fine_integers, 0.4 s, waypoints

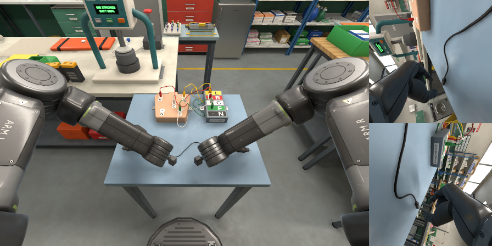R 397 -237 46, -3 -82 -56, 100 -3 0, 11, tips 15 28 124, 15 65 126, 6 43 74, -10 40 66, -21 39 59. L 405 227 46, 1 82 -57, -100 1 0, 12, tips 15 -28 124, 15 -66 125, 6 -43 74, -10 -40 66, -21 -39 60. Base. Head 0 49. Camera 75 0 558, 65 0 -76, 0 -100 0
39687,-23731,4557,16677,16137,-8812,1116,1527,2791,12423,1489,6504,12568,617,4312,7426,-967,4040,6575,-2112,3898,5936,40468,22661,4585,-16278,16456,8540,1159,1455,-2790,12443,1495,-6579,12528,643,-4320,7426,-969,-4026,6578,-2105,-3874,5982,0,0,0,-5,8568

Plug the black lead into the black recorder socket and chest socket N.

39910,-23847,949,16537,16075,-9029,1129,1571,2780,12421,1468,6478,12561,609,4324,7449,-976,4036,6533,-2152,3883,5886,40632,22604,963,-16136,16342,8675,1179,1453,-2799,12443,1492,-6566,12592,635,-4333,7450,-972,-4033,6577,-2081,-3866,5986,-1,7,1,-22,8550
